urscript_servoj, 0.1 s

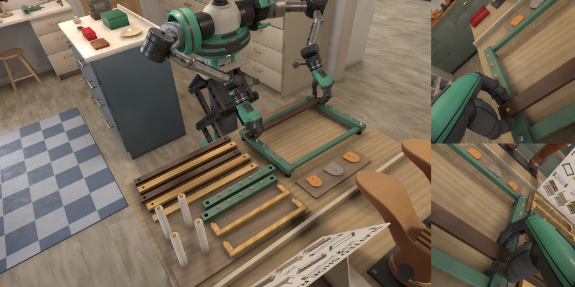R joints -61 137 40 122 38 -50 104, 471 -145 65, 1 2 -100, 100 1 1, 29, tips 15 24 124, 24 68 126, 6 68 125, -10 43 56, -22 41 51. L joints 84 72 -100 123 38 -55 70, 470 236 66, -1 -1 -100, -100 0 1, 29, tips 15 -24 124, 25 -68 126, 7 -69 126, -10 -43 56, -22 -42 50. Torso joints 247. Base. Camera 1254 -722 839, -68 34 -65, 52 85 -11
servoj([-1.0639, 2.3919, 0.7006, 2.1327, 0.6566, -0.8798, 1.8208]) # right
rq_move(177) # right
set_thumb([0.015, 0.024, 0.124]) # right
set_index([0.024, 0.068, 0.126]) # right
set_middle([0.006, 0.068, 0.125]) # right
set_ring([-0.010, 0.043, 0.056]) # right
set_little([-0.022, 0.041, 0.051]) # right
servoj([1.4604, 1.2500, -1.7460, 2.1458, 0.6632, -0.9669, 1.2232]) # left
rq_move(177) # left
set_thumb([0.015, -0.024, 0.124]) # left
set_index([0.025, -0.068, 0.126]) # left
set_middle([0.007, -0.069, 0.126]) # left
set_ring([-0.010, -0.043, 0.056]) # left
set_little([-0.022, -0.042, 0.050]) # left
set_torso([0.247])
set_base([0.000, 0.000, 0.0000])

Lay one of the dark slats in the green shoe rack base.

servoj([-1.0296, 2.3771, 0.6988, 2.1539, 0.6852, -0.8835, 1.8003]) # right
rq_move(155) # right
set_thumb([0.015, 0.020, 0.125]) # right
set_index([0.024, 0.073, 0.126]) # right
set_middle([0.006, 0.072, 0.125]) # right
set_ring([-0.010, 0.040, 0.060]) # right
set_little([-0.022, 0.040, 0.054]) # right
servoj([1.4770, 1.2625, -1.7302, 2.1679, 0.6917, -0.9893, 1.2075]) # left
rq_move(154) # left
set_thumb([0.015, -0.020, 0.124]) # left
set_index([0.024, -0.073, 0.125]) # left
set_middle([0.007, -0.073, 0.126]) # left
set_ring([-0.010, -0.042, 0.059]) # left
set_little([-0.022, -0.041, 0.053]) # left
set_base([0.000, 0.000, -0.0002])
